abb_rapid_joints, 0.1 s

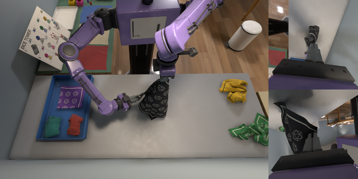R joints 96 41 52 84 19 -77 -95, 468 -87 939, -36 85 -39, -92 -40 0, 6. L joints 145 -1 49 63 112 116 91, 507 16 1242, 1 9 -100, 100 -5 1, 2. Torso joints 775. Base. Camera 786 -124 1757, -42 2 -91, 8 100 -1
T_ROB_R: MoveAbsJ [96.0,41.0,52.4,84.2,18.9,-77.0,-95.4], vmax, fine, tool0;
T_ROB_R: g_MoveTo 6.3;
T_ROB_L: MoveAbsJ [144.8,-1.5,49.3,62.9,111.9,115.9,91.4], vmax, fine, tool0;
T_ROB_L: g_MoveTo 1.9;
Set_torso [775.0];
Set_base [0.0,0.0,0.0];

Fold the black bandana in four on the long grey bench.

T_ROB_R: MoveAbsJ [105.6,48.1,47.4,93.6,11.5,-68.8,-91.8], vmax, fine, tool0;
T_ROB_R: g_MoveTo 2.2;
T_ROB_L: MoveAbsJ [145.7,4.8,51.2,69.6,114.1,111.2,94.5], vmax, fine, tool0;
T_ROB_L: g_MoveTo 0.0;
